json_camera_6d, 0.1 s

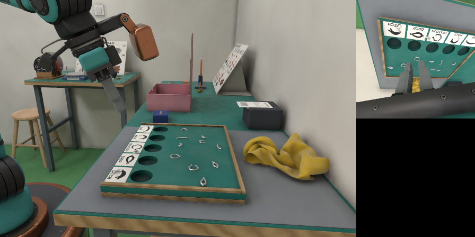R -126 -30 517, 36 83 42, -33 -31 89, 13. Camera 303, 1 -95 -32
{"arm": {"position": [-0.126, -0.030, 0.517], "rotation": [-0.874, 0.458, -0.161, -0.326, -0.306, 0.894], "gripper": 0.013}}

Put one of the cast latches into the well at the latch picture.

{"arm": {"position": [-0.131, 0.017, 0.512], "rotation": [-0.774, 0.576, -0.264, -0.493, -0.285, 0.822], "gripper": 0.013}}
